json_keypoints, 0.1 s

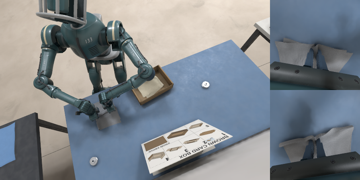R 482 34 794, 0 0 -100, -89 -45 0, 10. L 425 144 795, 0 -1 -100, 89 45 0, 11. Base. Camera 724 438 1776, -41 -12 -90, -5 99 -11
{"right": {"points": [481.4, 34.2, 914.0, 495.5, 40.8, 794.1, 468.6, 27.2, 794.0]}, "left": {"points": [424.9, 144.6, 914.6, 439.0, 150.9, 794.6, 411.5, 137.0, 794.6]}, "base": [0.0, 0.0, 0.000]}

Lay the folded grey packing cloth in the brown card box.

{"right": {"points": [481.7, 35.1, 911.0, 493.3, 39.8, 791.0, 470.8, 28.4, 791.0]}, "left": {"points": [424.9, 145.4, 911.6, 436.7, 150.8, 791.6, 413.8, 139.1, 791.6]}, "base": [0.0, 0.1, 0.000]}
